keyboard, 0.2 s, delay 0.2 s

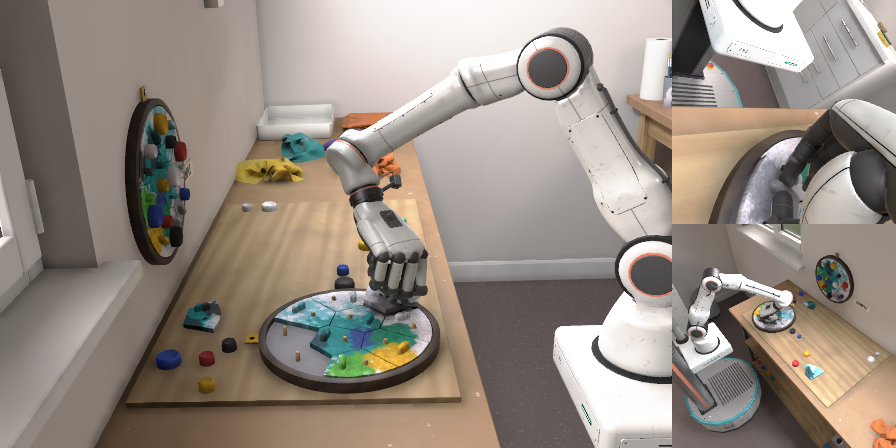R 82 631 1158, -14 99 -10, 64 1 -77, 0, tips 25 51 154, 26 79 156, 9 62 99, -14 57 87, -29 54 78. Base. Camera 679, -2 37 93, 100 4 0

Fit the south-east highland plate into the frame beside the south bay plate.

> f6
